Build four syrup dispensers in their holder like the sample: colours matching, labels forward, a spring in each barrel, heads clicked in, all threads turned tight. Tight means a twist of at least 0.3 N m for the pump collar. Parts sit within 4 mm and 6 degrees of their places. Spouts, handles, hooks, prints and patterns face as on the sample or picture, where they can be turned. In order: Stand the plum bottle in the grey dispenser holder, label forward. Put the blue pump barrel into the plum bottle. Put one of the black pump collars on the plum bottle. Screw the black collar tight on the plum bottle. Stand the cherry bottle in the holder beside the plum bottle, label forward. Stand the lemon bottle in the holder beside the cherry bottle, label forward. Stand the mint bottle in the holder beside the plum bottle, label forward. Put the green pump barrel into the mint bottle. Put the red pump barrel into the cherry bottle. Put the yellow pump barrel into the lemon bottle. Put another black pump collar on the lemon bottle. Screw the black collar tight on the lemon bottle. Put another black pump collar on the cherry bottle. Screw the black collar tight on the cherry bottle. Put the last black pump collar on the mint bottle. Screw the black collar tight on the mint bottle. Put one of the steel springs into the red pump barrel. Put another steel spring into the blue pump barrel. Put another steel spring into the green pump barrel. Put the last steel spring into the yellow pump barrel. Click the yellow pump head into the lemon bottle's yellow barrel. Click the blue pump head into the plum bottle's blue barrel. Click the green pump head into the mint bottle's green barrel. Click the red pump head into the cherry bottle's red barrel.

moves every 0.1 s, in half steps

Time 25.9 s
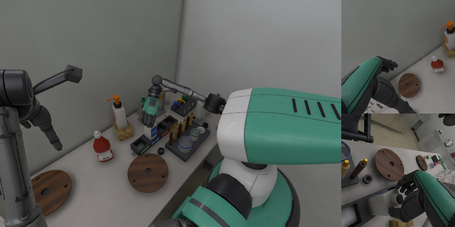C544 R483661397485599500494499400044t515516624i521576626m503575625r488575622l472576609e566637412 L426588313501600500575500433096t515512623i521394624m504394625r487393622l472396602e456608251

hold
hold
R500492500m501500501
R500480500e499486504
R502466498e497480505
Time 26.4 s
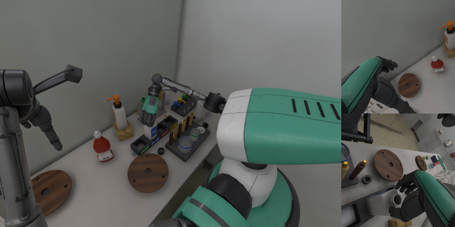C544 R483658397485599500494499400043t515517624i521576626m504576626r488577622l472578609e566636412 L426588313501600500575500433096t515512623i521394624m504394625r487393622l472396602e456608251

R502462500e496480501
R500464500
R500474500
hold
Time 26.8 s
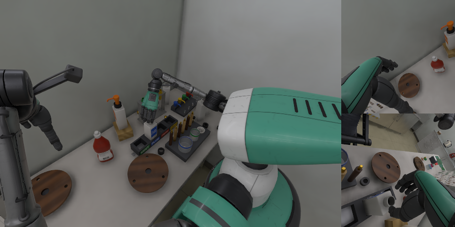C544 R483652397485599500494499400043t515517624i521576626m504576626r488577622l472578609e565632412 L426588313501600500575500433096t515512623i521394624m504394625r487393622l472396602e456607251

R500494500
hold
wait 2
Rt500497501i500504501m500502500r500499500
Rt500488502i501514502m500510501r500486494l502493499
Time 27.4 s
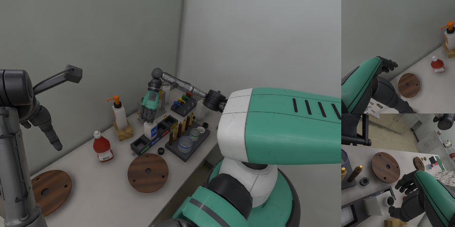C544 R483651397485599500494499400044t515517624i521577626m504576626r488576622l472578609e565632412 L426588313501600500575500433096t515512623i521394624m504394625r487393622l472396602e456607251

Rt500478501i502520501m501520501r501467475l505475491
Rt500476498i502524497m502525499r502466456l507461470
Rt501483497m502520498r501482458l504470456
Rr501496474l502488462
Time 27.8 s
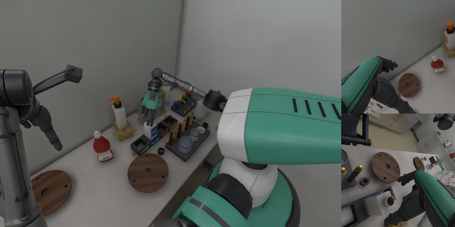C544 R483651397485599500494499400095t515491624i523602625m506602626r489540579l479539580e565632412 L426588313501600500575500433096t515512623i521394624m504394625r487393622l472396602e456607251

Rr501500491l501499483
hold
Rr500500498l500500498
Rr500500498l500500498
Rr500500498
Rr500500498l500501499
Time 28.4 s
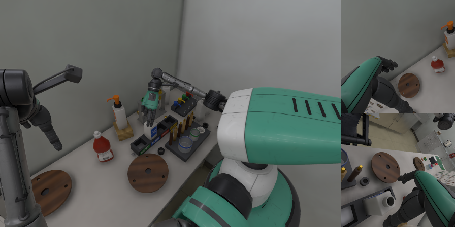C544 R483651397485599500494499400096t516488623i523604625m506606625r490540568l479538560e565632413 L426588313501600500575500433096t515512623i521394624m504394625r487393622l472396602e456607251

R501496504500504500500t499510501i501495500m500493500r500501498
R498490511500510500500t499516501i501489500m500488500
R497486523500522498500t500515501i500490500m500487501r500500499
R495484534499534496500t500512500i500494498m500487500
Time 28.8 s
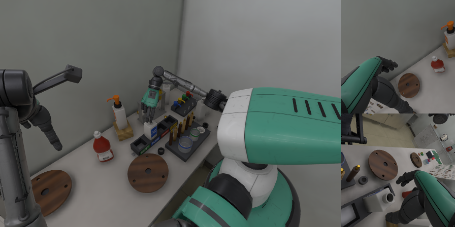C544 R483649401486599501482499402073t515504624i524592626m506593625r490540566l479539560e566631413 L426588313501600500575500433096t515512623i521394624m504394625r487393622l472396602e456607251

R492486549497548496500t500513500i500493499m500488500
R490490561497560496500t500514500i500488500m500488500
R488492570497566496500t500512500i500487500m500488500
R488492572497570496500t500508500i500488500m500488500e530488518
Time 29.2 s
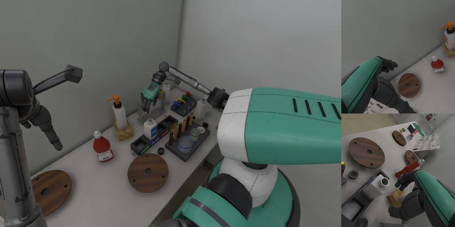C544 R480647414490599504442498419044t515519624i524579625m506577625r490540566l479539560e570630416 L426588313501600500575500433096t515512623i521394624m504394625r487393622l472396602e456607251

R486492572497572495500t500502500i500493500m500495500
R487492574497572495500t500502500i500495500m500496500
R487490574497572496500t500500499i500499500m500499500
R489492574497572496500t501509498i500496499m500494498r500500498l500500499
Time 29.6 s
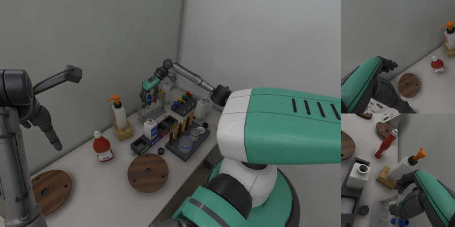C544 R478646428496600504412498453036t515521624i524573625m506572625r490540566l479539560e575628418 L426588313501600500575500433096t515512623i521394624m504394625r487393622l472396602e456608251

R488494570497568496500t500502500i500499500m500499500r500500499l501500500
R489496566498564498500t501509499i500495500m500496499r500500498l500500499
R490502559498556498500t499497501i500500501m500502501r500500501l500500501
R490510551498550498500
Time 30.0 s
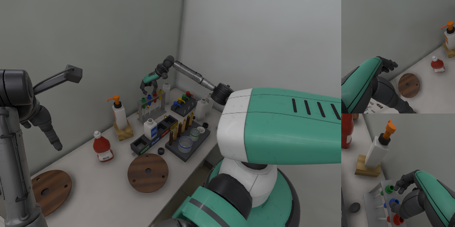C544 R476646444500600501400500503028t515526624i524570626m506570625r490540565l478539559e575625418 L426588313501600500575500433096t515512623i521394624m504394625r487393622l472396602e456608251

R492518540498540500500
R495522527498528500500
R497518517500516500500t500499500
hold
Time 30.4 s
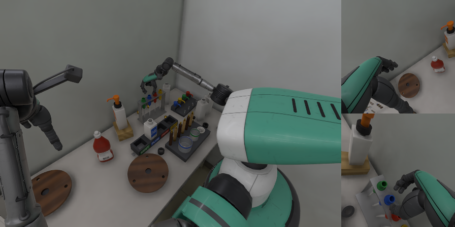C544 R475650449500600500402500521033t515523624i524571626m506571625r490540566l478539560e575626418 L426588314501600500575500433096t515512623i521394624m504394625r487393622l472396602e456608251

hold
hold
R502500500
hold
R500506500
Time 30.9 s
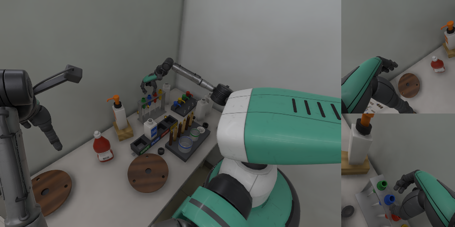C544 R475650449500600501402500521033t515523624i524571626m506571625r490540566l478539560e575626418 L426588313501600500575500433096t515512623i521394624m504394625r487393622l472396602e456608251

R500514500e506504501
R502524498e511508502
R502530500e511510502
R502526500
